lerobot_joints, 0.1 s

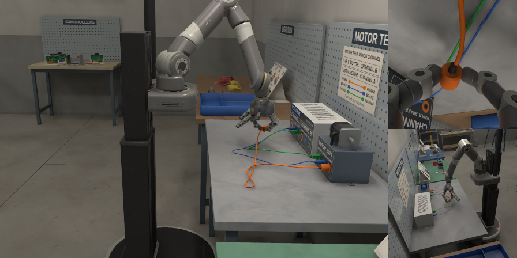R joints -43 42 -41 132 83 55 113, 496 151 102, 19 41 -89, -90 43 1, 21, tips 0 -24 175, 30 124 158, 0 20 177, -30 126 156. Torso joints 853. Base. Camera 207 -1587 625, -3 95 -30, 100 4 1
{"j1.pos": -42.9, "j2.pos": 42.4, "j3.pos": -40.6, "j4.pos": 131.6, "j5.pos": 83.2, "j6.pos": 54.7, "j7.pos": 113.4, "grip.pos": 14, "thumb_x.pos": 0.0, "thumb_y.pos": -24.4, "thumb_z.pos": 174.9, "index_x.pos": 30.3, "index_y.pos": 123.6, "index_z.pos": 158.1, "middle_x.pos": 0.0, "middle_y.pos": 19.6, "middle_z.pos": 177.2, "ring_x.pos": -30.3, "ring_y.pos": 126.1, "ring_z.pos": 155.6, "t1.pos": 852.9, "forward.pos": 0.0, "left.pos": 0.0, "turn_left.pos": 0.0}

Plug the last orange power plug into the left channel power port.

{"j1.pos": -52.8, "j2.pos": 43.3, "j3.pos": -40.2, "j4.pos": 131.1, "j5.pos": 98.0, "j6.pos": 46.4, "j7.pos": 127.1, "grip.pos": 4, "thumb_x.pos": 0.0, "thumb_y.pos": 0.8, "thumb_z.pos": 163.9, "index_x.pos": 30.3, "index_y.pos": 125.8, "index_z.pos": 156.4, "middle_x.pos": 0.0, "middle_y.pos": -16.8, "middle_z.pos": 158.1, "ring_x.pos": -30.3, "ring_y.pos": 126.3, "ring_z.pos": 155.4, "t1.pos": 852.8, "forward.pos": -0.1, "left.pos": 0.0, "turn_left.pos": 0.0}
